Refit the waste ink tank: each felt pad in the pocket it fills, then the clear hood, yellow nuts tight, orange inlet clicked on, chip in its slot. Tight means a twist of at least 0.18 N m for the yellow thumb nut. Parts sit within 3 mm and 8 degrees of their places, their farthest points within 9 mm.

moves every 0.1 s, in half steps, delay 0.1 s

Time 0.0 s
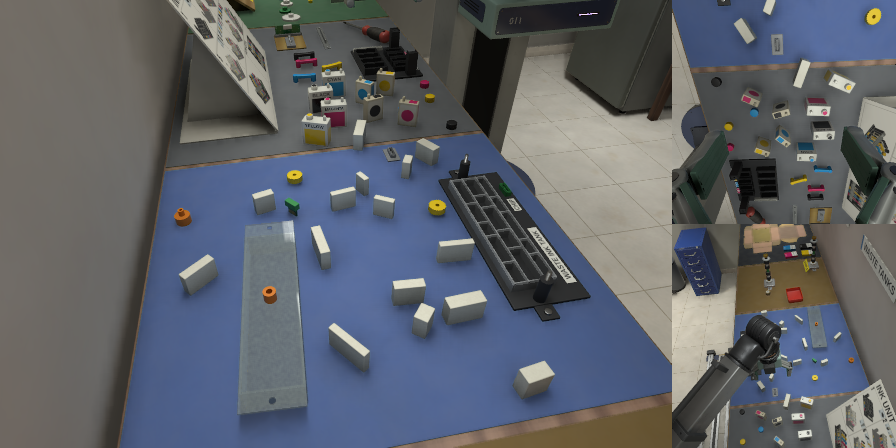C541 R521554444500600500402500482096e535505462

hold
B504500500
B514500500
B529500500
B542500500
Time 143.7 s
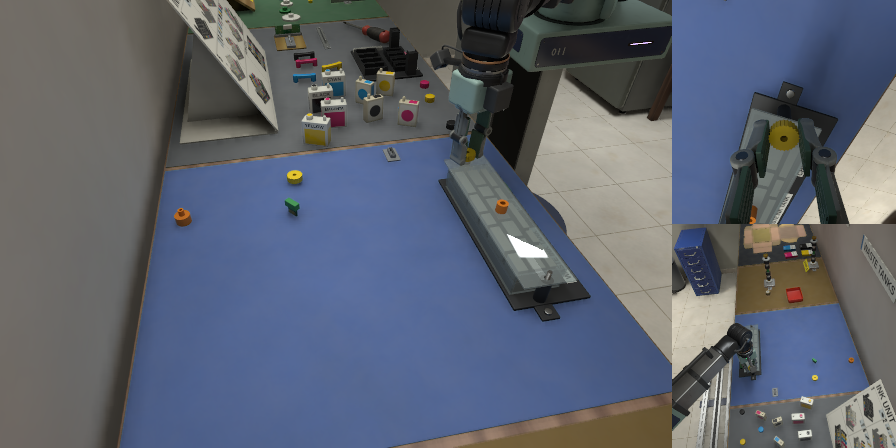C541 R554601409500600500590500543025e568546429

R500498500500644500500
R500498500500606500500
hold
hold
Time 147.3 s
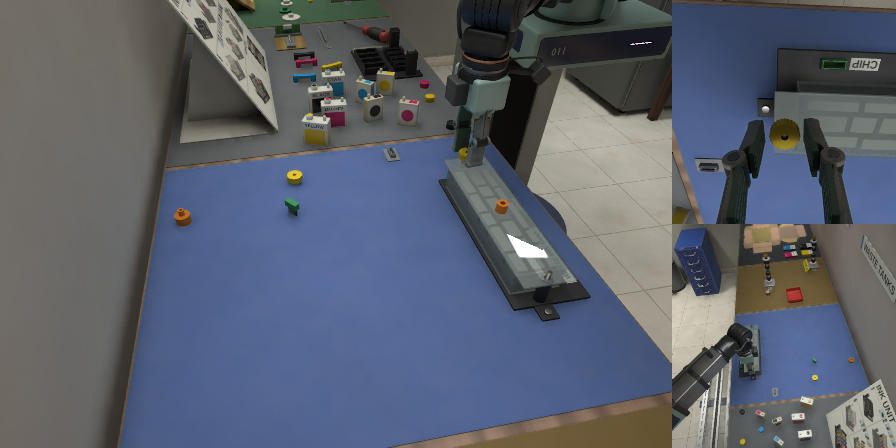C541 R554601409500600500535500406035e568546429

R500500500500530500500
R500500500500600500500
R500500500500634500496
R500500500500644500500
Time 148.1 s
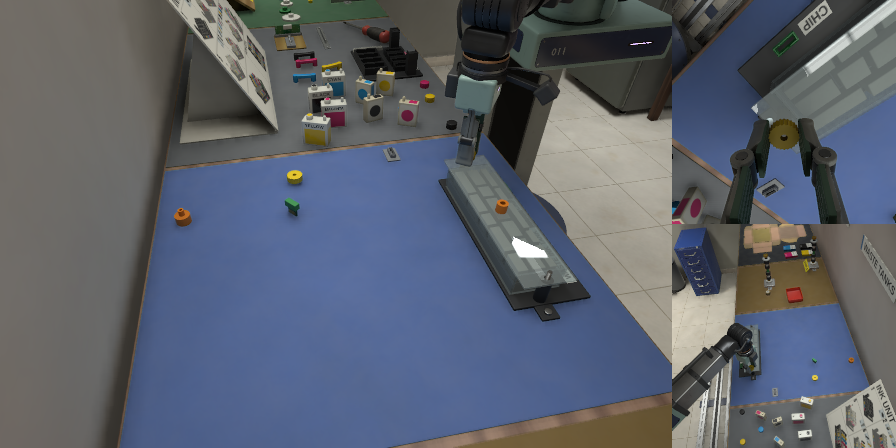C541 R554601409500600500447500415026e568546429

R500500503500650500500
R500500503500650500500
R500500503502650499500
R500500503502650499500
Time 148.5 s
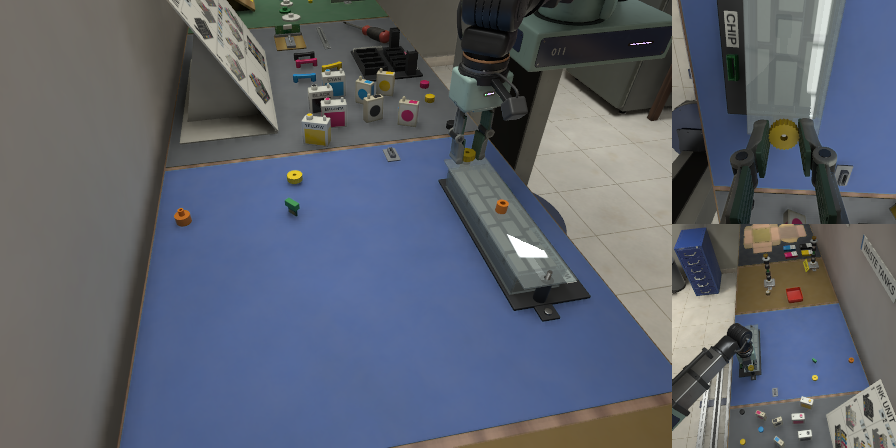C541 R554601409500600499402500481026e568546430

R500500503502650499500
R501500502502652499500
R500500500500652500500
R500500500500650500500
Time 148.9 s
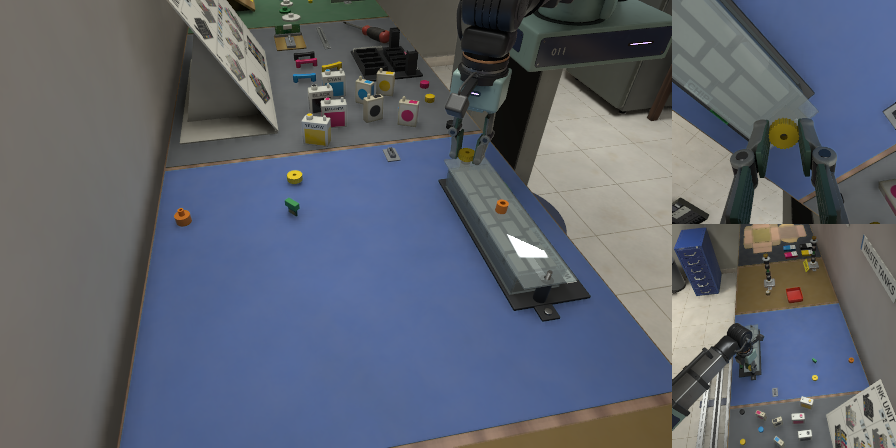C541 R554601409500600500420500559025e568546430

R500500500500650500500
R498500501500650500500
R498500501500650500500
R498500501500650500500
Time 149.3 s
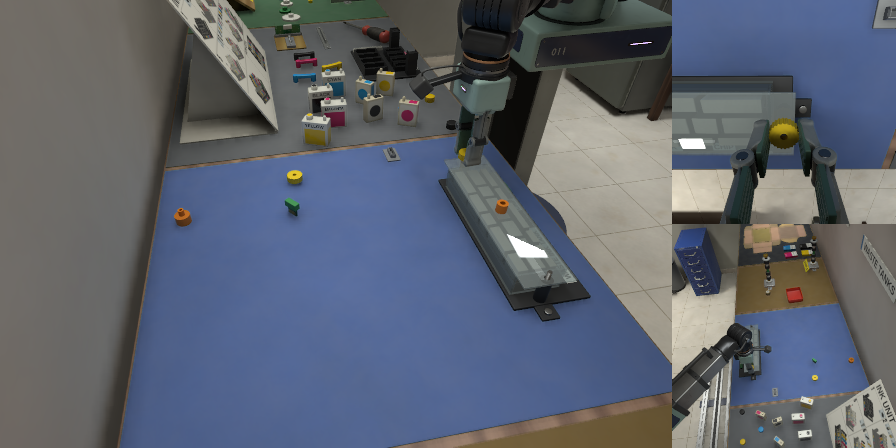C541 R554601409500600500489500599025e568546429

R498500501500650500500
R498498501500650500500
R500498503500650500500
R500498503500650500500
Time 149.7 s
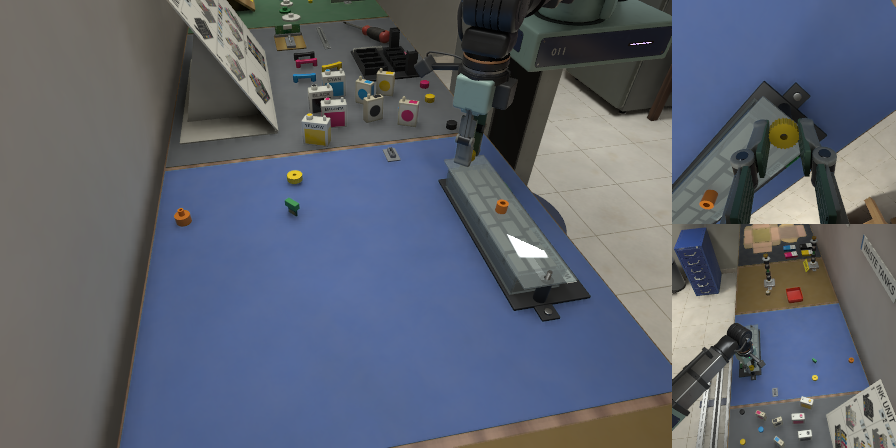C541 R554601408500600500565500576025e568546429

R500498503500650500500
R500498503500650500500
R500498503500644500500
R500498503500606500500
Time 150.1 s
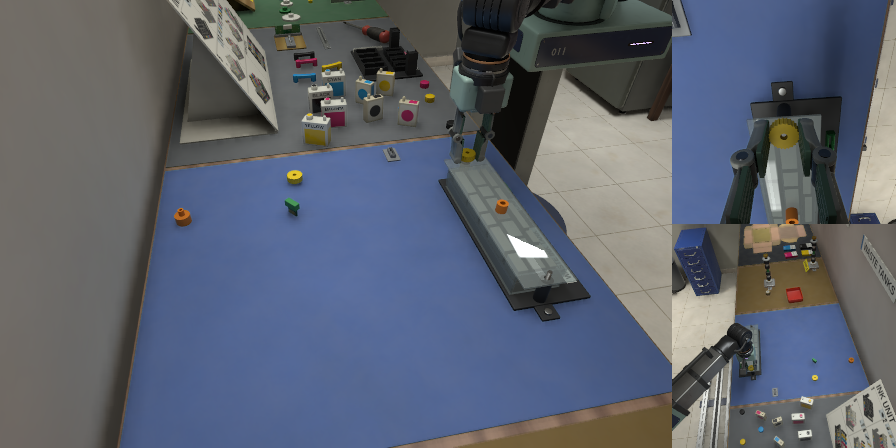C541 R554601408500600500600500504025e568546429

hold
hold
hold
hold
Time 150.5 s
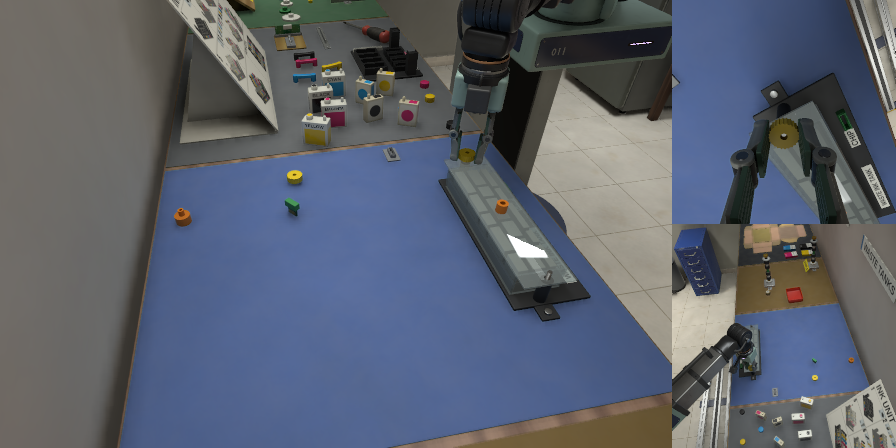C541 R554601408500600500595500469025e568546429

hold
R500498503502454499510
R500498503502408499500
R500498503500372500500
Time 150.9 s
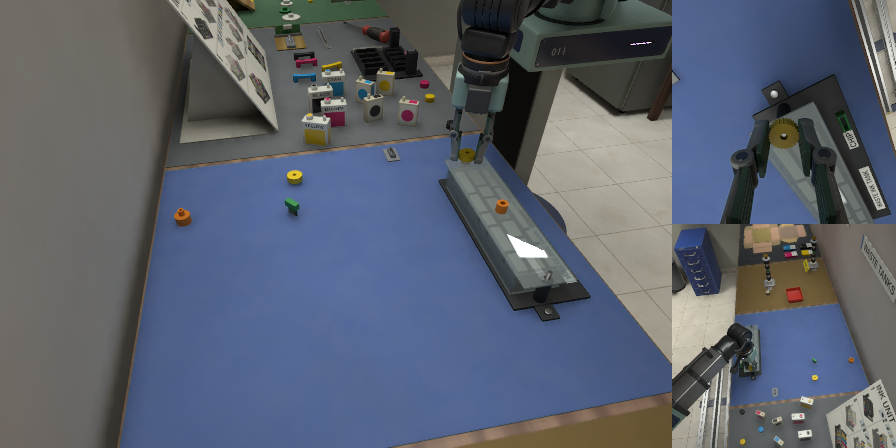C541 R554601408500600500598500478026e568546429

R501500502500356500500
R502500499500352500500
R502500499500350500500
R500500500500350500500
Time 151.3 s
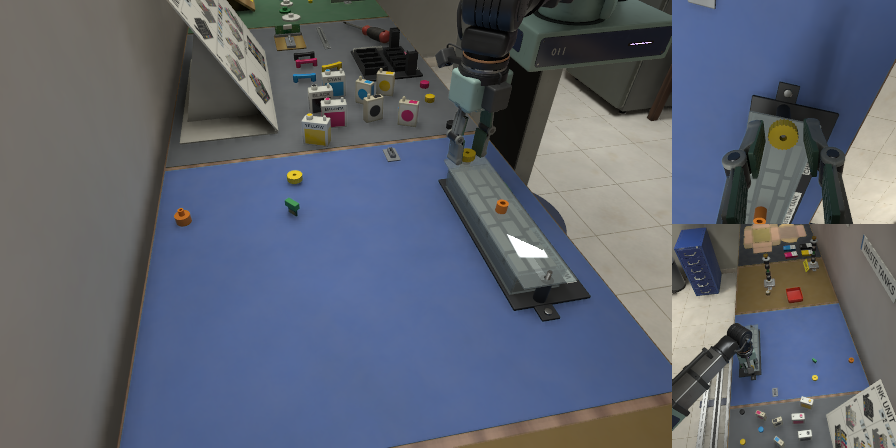C541 R554601409500600500585500552035e568546430

R500500500500350500500
R500500500500350500500
R500500500500350500500
R500500500500350500500
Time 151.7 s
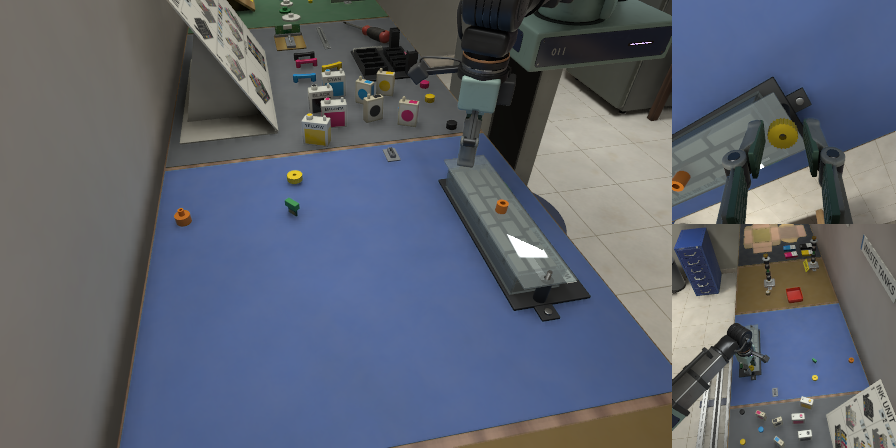C541 R554601409500600500519500598035e568546430

R500500500500350500500
R500500500500350500500
R500500500500350500500
R500500500500350500500
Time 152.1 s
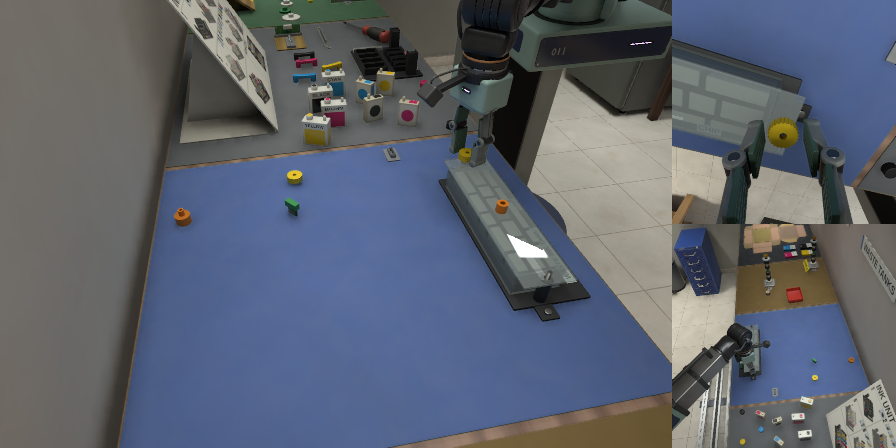C541 R554601409500600500441500581035e568546430

R500500500500350500500
R500500500500350500500
R500500500500350500500
R500500500500350500500
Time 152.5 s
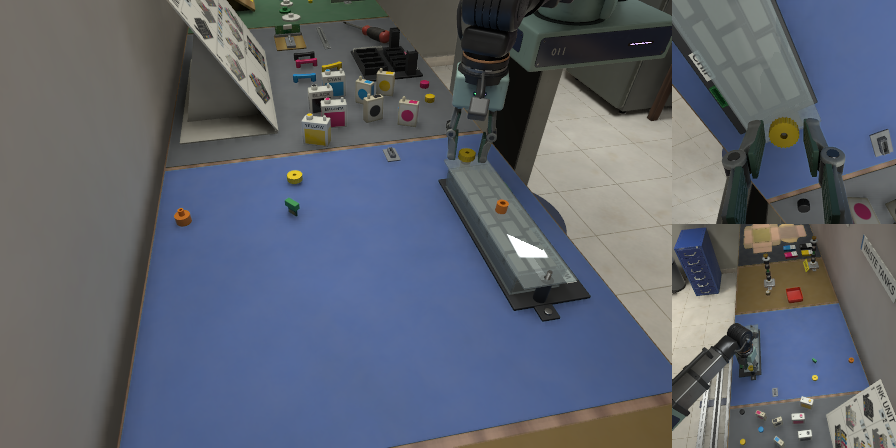C541 R554601409500600500401500512035e568546430

R500500500500350500500
R500500500500350500500
R500500500500350500500
R500500500500350500500
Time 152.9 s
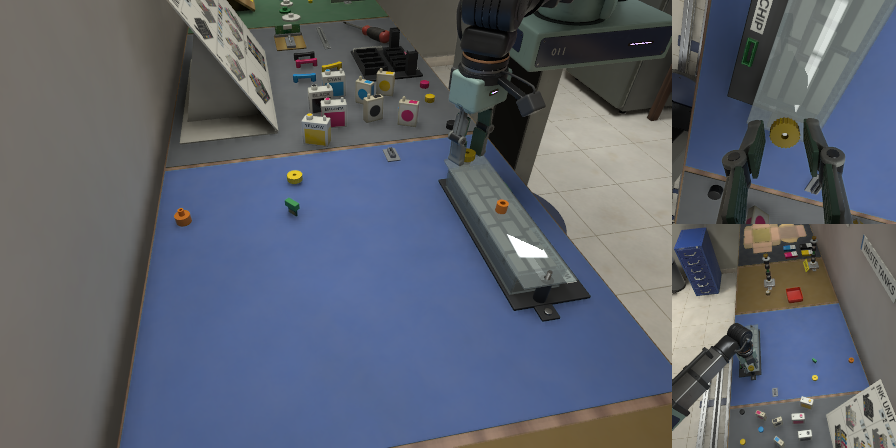C541 R554601409500600500424500436035e568546429

R500500500500350500500
R500500500500350500500
R500500500500350500500
R500500500500350500500
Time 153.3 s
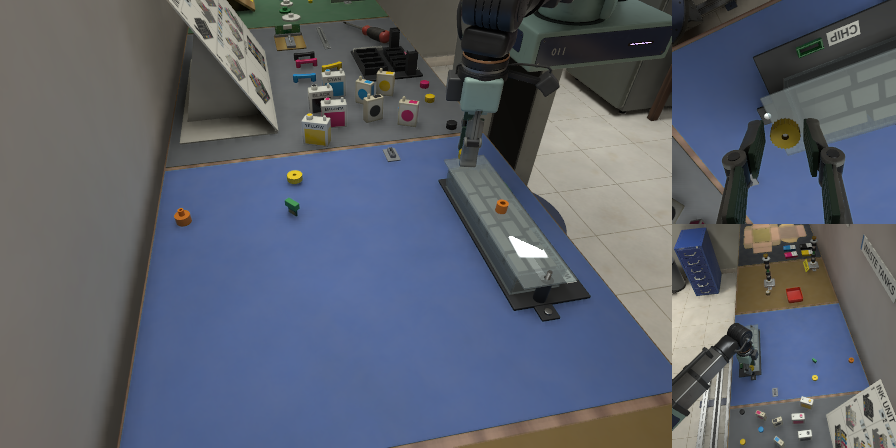C541 R554601409500600500495500400035e568546429

R500500500500364500488
R500500500500440500500
R500500500500530500500
R500500500500600500500
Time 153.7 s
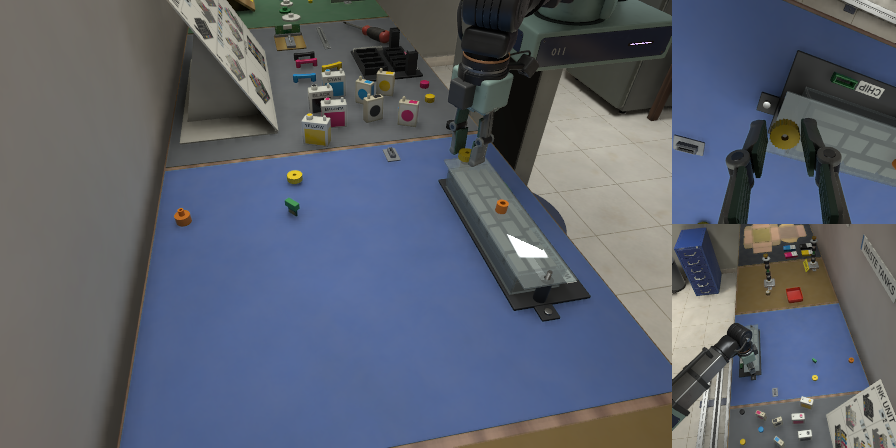C541 R554601409500600500552500415026e568546429

R498500501500634500495
R498500501500646500500
R498500501500650500500
R498500501500650500500
